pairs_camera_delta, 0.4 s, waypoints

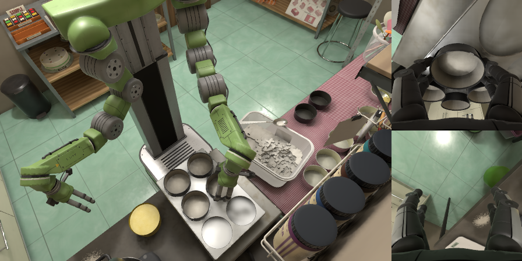R -495 289 993, 9 57 82, 97 15 -21, 126, tips 18 -74 147, 18 74 147, -18 74 147, -18 -74 147. L 97 208 939, -14 54 83, -11 83 -55, 87, tips 19 54 147, 18 -50 146, -18 -53 147, -18 56 146. Base. Camera 1032, -8 -57 -82

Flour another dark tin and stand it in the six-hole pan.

R: position x=+0 y=-1 z=+0 rotation rx=-0.1 ry=-0.3 rz=-0.4 index index_x=+0 index_y=+0 index_z=+0 middle middle_x=+0 middle_y=+0 middle_z=+0 ring ring_x=+0 ring_y=+0 ring_z=+0 | L: position x=+0 y=+1 z=+2 rotation rx=-0.9 ry=+0.2 rz=-0.4 grip=+2 thumb thumb_x=+0 thumb_y=+2 thumb_z=+0 index index_x=+0 index_y=-2 index_z=+0 middle middle_x=+0 middle_y=-2 middle_z=+0 ring ring_x=+0 ring_y=+2 ring_z=+0 | base forward=+0 left=+1 turn_left=+0.0
